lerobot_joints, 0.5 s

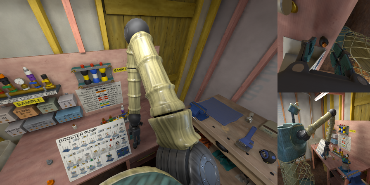R joints 132 24 -12 142 24 6 60, 376 -332 94, -10 13 -99, -93 34 13, 56. Torso joints 757. Base. Head -49 35. Camera 107 -67 822, 53 -62 -58, -76 -65 0
{"j1.pos": 132.3, "j2.pos": 24.3, "j3.pos": -12.3, "j4.pos": 141.5, "j5.pos": 24.2, "j6.pos": 5.6, "j7.pos": 60.5, "grip.pos": 50, "t1.pos": 756.5, "forward.pos": 0.0, "left.pos": 0.0, "turn_left.pos": 0.0, "pan.pos": -49.2, "tilt.pos": 35.4}

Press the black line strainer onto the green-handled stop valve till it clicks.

{"j1.pos": 126.6, "j2.pos": 27.3, "j3.pos": -9.4, "j4.pos": 139.6, "j5.pos": 23.5, "j6.pos": 9.8, "j7.pos": 60.0, "grip.pos": 50, "t1.pos": 756.5, "forward.pos": 0.0, "left.pos": 0.0, "turn_left.pos": 0.0, "pan.pos": -49.2, "tilt.pos": 35.4}
